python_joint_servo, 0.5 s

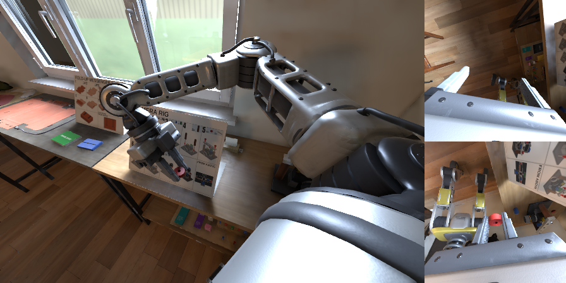R joints 101 29 -103 101 -61 102 45, 336 -134 232, -45 -21 -87, 43 -90 0, 27. L joints 137 64 -118 116 -73 89 48, 392 281 337, 15 0 -99, 0 -100 0, 110. Torso joints 417. Base. Head -40 41. Camera 104 -54 538, 58 -48 -66, -64 -76 0
right.servo_j([1.762, 0.513, -1.800, 1.771, -1.064, 1.777, 0.789])
right.gripper.move(0.027)
left.servo_j([2.388, 1.122, -2.063, 2.028, -1.269, 1.558, 0.834])
left.gripper.move(0.110)
torso.move(0.417)
base.move(0.000, 0.000, 0.000)
head.move(-0.700, 0.720)

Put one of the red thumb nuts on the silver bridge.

right.servo_j([1.770, 1.009, -1.875, 2.175, -1.220, 1.799, 0.712])
right.gripper.move(0.024)
